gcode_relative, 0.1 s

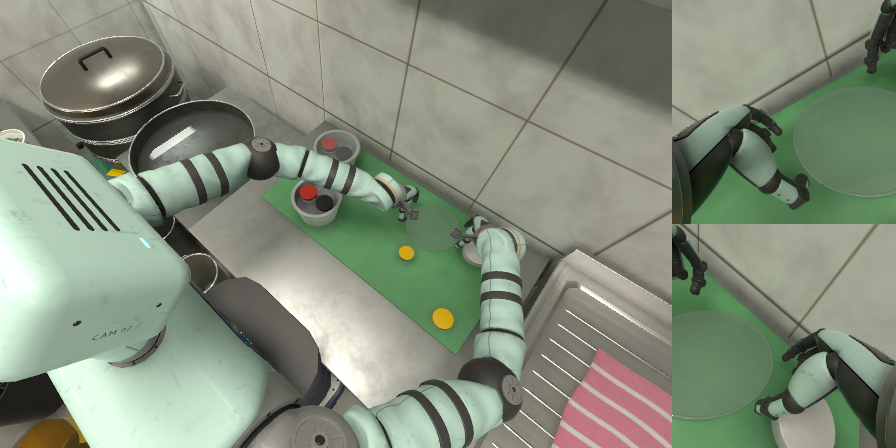R 636 -207 43, -5 26 -96, 98 18 -1, 40, tips 13 3 105, 13 75 106, 5 36 62. L 609 -52 42, 5 -25 -97, -98 -17 0, 39, tips 13 -4 97, 13 -75 98, 5 -37 63. Base. Camera 129 -221 803, 35 34 -87, 66 -75 -3

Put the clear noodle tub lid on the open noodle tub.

T1 G91 G1 X0.0 Y0.0 Z0.0 A0.0 B0.0 C0.0 S52.5
T1 M100 (thumb) 0.0 -5.2 -0.5
T1 M100 (index) 0.0 4.6 -1.0
